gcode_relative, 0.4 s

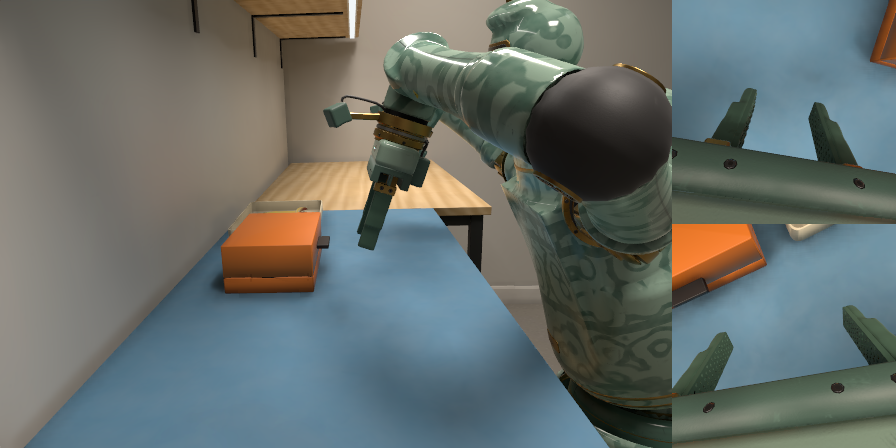R 482 -141 905, 50 -5 -86, -11 -99 -1, 109. L 492 236 917, 32 3 -95, 7 -100 -1, 53. Base. Camera 467 865 1087, 10 -96 -24, -99 -10 -3

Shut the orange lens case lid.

M2
